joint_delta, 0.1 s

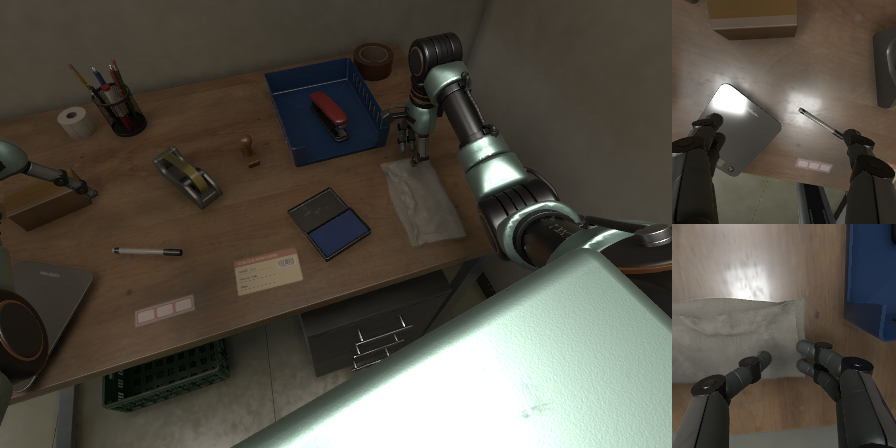R joints 31 30 74 26 -106 6, 547 -458 53, 0 -1 -100, 97 -25 0, 27, tips 0 -22 145, 12 21 147, -12 21 147. L joints 56 0 58 0 -114 90, 657 237 160, 0 0 -100, 0 -100 0, 126, tips 0 75 145, 12 -74 147, -12 -74 147. Torso joints 779. Camera 117 -34 647, 48 -26 -84, -47 -88 0

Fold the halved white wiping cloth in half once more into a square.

R476491498487534500499t500500500i500500500m500500500
